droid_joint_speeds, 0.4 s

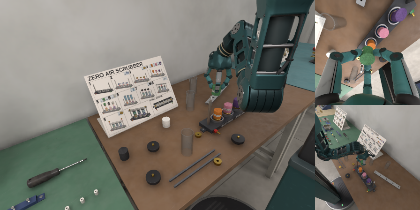R joints 44 -10 132 31 -95 137, 307 -142 984, 1 0 -100, -99 -15 -1, 32, tips 0 -25 152, 21 12 152, -22 12 152. Torso joints 811. Base. Camera -113 436 1336, 72 -45 -53, -57 -82 -8

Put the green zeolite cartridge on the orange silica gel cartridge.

[0.14, -0.24, -0.27, 0.02, 0.40, -0.30, 0.88, 0.000, 0.000, 0.000, 0.000, 0.000, 0.000, 0.000, 0.000, 0.000, 0.000, 0.000, 0.000, 0.000]
